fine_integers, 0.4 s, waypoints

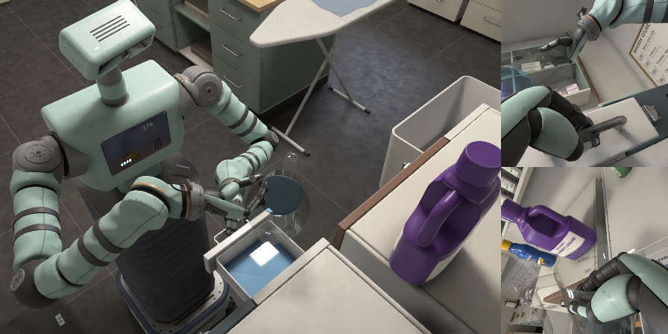R 508 49 1374, -10 99 6, 86 12 -49, 0, tips 13 34 104, 18 43 105, 3 44 104. L 432 28 1135, 71 -63 -32, -41 0 -91, 0, tips 13 -34 103, 17 -40 104, 5 -36 101. Camera 853 -275 1954, -50 43 -75, 66 75 0
50793,4881,137438,-13030,-8545,-7620,0,1348,3379,10427,1755,4343,10493,348,4375,10407,43234,2811,113479,-12329,19629,-15952,0,1308,-3392,10304,1741,-3966,10361,513,-3609,10101

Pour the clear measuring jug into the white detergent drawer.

56394,3972,140027,-14839,-10839,-8600,0,2148,7052,8019,1539,1896,9005,409,3574,9952,43084,2951,113786,-12341,19698,-15926,0,1815,-6692,8211,1538,-1924,9047,379,-3294,9897
